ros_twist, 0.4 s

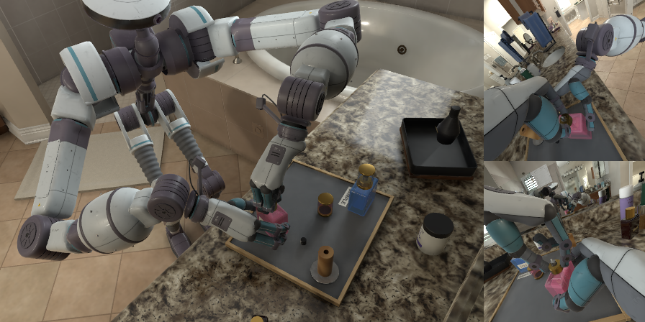R 781 25 59, -5 79 -60, 100 7 0, 67, tips 22 14 153, 30 100 154, 5 101 154. L 780 28 117, 1 -2 -100, -47 88 -2, 11, tips 17 -35 153, 24 -78 155, 9 -55 88. Camera 1270 -264 809, -65 31 -69, 52 85 -10

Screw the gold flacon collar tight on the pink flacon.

right_twist: {linear: {x: 0.000, y: 0.000, z: 0.000}, angular: {x: 0.00, y: 0.00, z: 0.00}}
right_gripper: {position: 0.052}
right_thumb: {thumb_x: -0.002, thumb_y: 0.000, thumb_z: 0.002}
right_index: {index_x: 0.000, index_y: 0.000, index_z: 0.000}
right_middle: {middle_x: 0.002, middle_y: 0.000, middle_z: 0.000}
left_twist: {linear: {x: 0.000, y: 0.000, z: 0.000}, angular: {x: 0.00, y: 0.00, z: 0.00}}
left_gripper: {position: 0.000}
left_thumb: {thumb_x: -0.012, thumb_y: -0.014, thumb_z: 0.001}
left_index: {index_x: 0.011, index_y: 0.008, index_z: 0.001}
left_middle: {middle_x: 0.000, middle_y: 0.000, middle_z: 0.000}
